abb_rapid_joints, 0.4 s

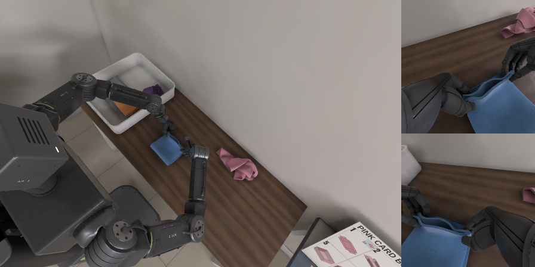R joints 36 27 -50 88 57 -68 62, 499 -38 836, -42 58 -70, 85 -3 -53, 3, tips 11 33 103, 18 47 105, 3 49 104, -11 43 102, -24 46 92. L joints 61 37 -86 86 81 -53 55, 496 76 836, -51 -44 -74, -84 10 53, 5, tips 12 -32 105, 18 -49 105, 4 -49 105, -11 -44 102, -23 -45 92. Torso joints 761. Base. Camera 188 -304 1828, 40 24 -89, 70 -70 13
T_ROB_R: MoveAbsJ [36.4,26.9,-50.0,88.0,57.0,-68.5,61.8], vmax, fine, tool0;
T_ROB_R: g_MoveTo 2.6;
T_ROB_R: Set_thumb [10.6,32.8,103.4];
T_ROB_R: Set_index [17.9,46.9,105.0];
T_ROB_R: Set_middle [3.2,49.0,104.3];
T_ROB_R: Set_ring [-10.7,43.5,102.4];
T_ROB_R: Set_little [-23.6,45.8,91.9];
T_ROB_L: MoveAbsJ [61.4,37.1,-85.9,85.7,81.0,-53.4,55.4], vmax, fine, tool0;
T_ROB_L: g_MoveTo 4.6;
T_ROB_L: Set_thumb [11.9,-31.8,104.7];
T_ROB_L: Set_index [17.7,-49.5,105.3];
T_ROB_L: Set_middle [3.8,-48.5,105.4];
T_ROB_L: Set_ring [-10.8,-43.6,102.3];
T_ROB_L: Set_little [-23.5,-44.9,92.0];
Set_torso [761.4];
Set_base [0.0,0.0,0.0];

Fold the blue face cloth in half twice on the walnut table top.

T_ROB_R: MoveAbsJ [36.9,26.5,-49.8,86.7,57.5,-68.5,60.8], vmax, fine, tool0;
T_ROB_R: g_MoveTo 0.0;
T_ROB_R: Set_thumb [13.6,41.8,101.0];
T_ROB_R: Set_index [16.9,41.9,103.5];
T_ROB_R: Set_middle [3.3,46.5,103.4];
T_ROB_R: Set_ring [-10.7,44.4,102.4];
T_ROB_L: MoveAbsJ [61.5,36.4,-85.6,84.2,81.6,-53.5,54.3], vmax, fine, tool0;
T_ROB_L: g_MoveTo 4.9;
T_ROB_L: Set_thumb [12.9,-30.3,104.2];
T_ROB_L: Set_index [17.7,-49.5,104.9];
T_ROB_L: Set_middle [3.8,-49.6,104.9];
T_ROB_L: Set_ring [-10.8,-49.7,102.3];
T_ROB_L: Set_little [-23.5,-50.5,92.0];
Set_base [0.0,-0.1,0.0];
